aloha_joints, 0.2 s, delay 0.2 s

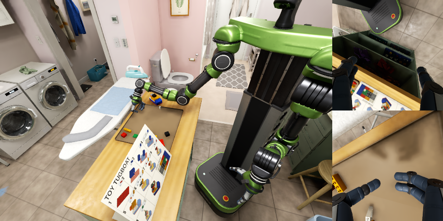R joints 51 30 76 39 -91 116, 507 -630 70, 3 2 -100, -94 -34 -3, 27, tips 0 -23 130, 12 21 130, -12 22 130. L joints 6 -16 142 -9 -101 -128, 360 211 105, 4 -40 -92, 56 77 -31, 126, tips 0 75 145, 12 -74 147, -12 -74 147. Torso joints 641. Base. Camera 787 325 880, -37 -66 -65, -84 54 -6
[0.109, -0.284, 2.478, -0.149, -1.763, -2.240, 1.00, 0.000, 0.075, 0.145, 0.012, -0.074, 0.147, -0.012, -0.074, 0.147, 0.890, 0.531, 1.334, 0.684, -1.580, 2.017, 0.21, 0.000, -0.023, 0.130, 0.012, 0.021, 0.130, -0.012, 0.022, 0.130, 0.641, 0.000, 0.000, 0.000]

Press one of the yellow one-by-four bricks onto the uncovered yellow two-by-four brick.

[0.110, -0.285, 2.478, -0.149, -1.763, -2.240, 1.00, 0.000, 0.075, 0.145, 0.012, -0.074, 0.147, -0.012, -0.074, 0.147, 0.695, 0.637, 1.126, 0.683, -1.447, 2.002, 0.21, 0.000, -0.023, 0.130, 0.012, 0.021, 0.130, -0.012, 0.022, 0.130, 0.641, 0.000, 0.000, 0.000]
